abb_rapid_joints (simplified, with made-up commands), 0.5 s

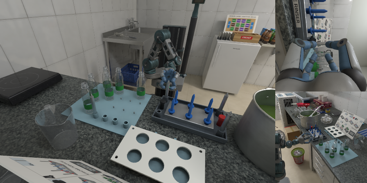R joints 46 -112 14 135 73 -27 101, 599 118 93, 99 14 0, 10 -70 71, 46, tips 0 -32 158, 32 0 157, 0 32 158, -32 0 157. Torso joints 349. Base. Camera 1302 208 484, -78 -31 -55, -38 93 1
MoveAbsJ [45.5,-112.0,14.2,135.4,72.7,-27.2,100.7], v10, fine, tool0;
g_MoveTo 45.5;
Set_thumb [0.0,-32.2,157.5];
Set_index [31.9,0.0,157.5];
Set_middle [0.0,32.4,157.6];
Set_ring [-32.0,0.0,157.4];
Set_torso [349.1];
Set_base [0.0,0.0,0.0];

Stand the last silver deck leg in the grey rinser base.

MoveAbsJ [46.6,-112.9,15.1,134.8,72.7,-27.4,100.8], v20, fine, tool0;
Set_thumb [0.0,-32.4,157.6];
Set_index [32.2,0.0,157.6];
Set_middle [0.0,32.7,157.8];
Set_ring [-31.6,0.0,157.7];
Set_torso [357.7];
Set_base [-0.2,0.0,0.0];
